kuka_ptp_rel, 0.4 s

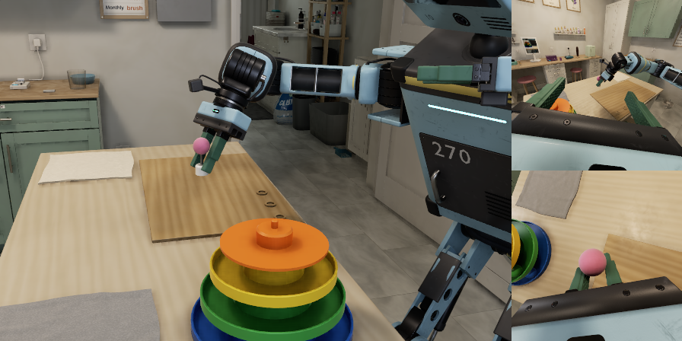R joints 117 56 -77 105 -110 77 44, 609 -285 159, 53 7 -84, 12 -99 0, 25. L joints 84 36 -20 143 -114 65 18, 413 74 369, 53 -85 -7, -84 -51 -19, 110. Torso joints 382. Base. Camera 1109 558 493, -57 -75 -33, -80 60 2

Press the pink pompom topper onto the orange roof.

R: PTP_REL {A1 1.71, A2 -12.66, A3 0.89, A4 -6.29, A5 1.94, A6 0.38, A7 -4.73}
R: GRIP(11.7)
L: PTP_REL {A1 0.13, A2 -0.05, A3 -0.03, A4 -0.03, A5 0.00, A6 0.06, A7 0.05}
